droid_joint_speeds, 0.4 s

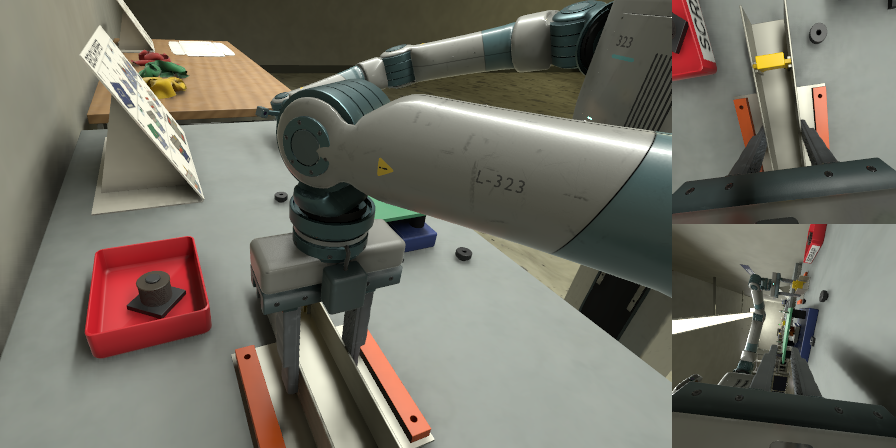R joints 65 49 -84 60 -8 92 -19, 608 -261 886, -23 97 0, 0 0 -100, 26. L joints 85 42 -88 86 86 -88 -33, 681 293 825, 0 0 -100, -97 -23 0, 56. Torso joints 613. Base. Camera 736 568 1175, -18 -84 -51, -98 17 7

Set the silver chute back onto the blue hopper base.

[0.00, 0.00, 0.00, 0.01, 0.00, 0.00, 0.00, 0.80, 0.20, 0.00, 0.03, 0.01, 0.13, -0.17, 0.01, 0.69, 0.000, 0.000, 0.000, 0.000]
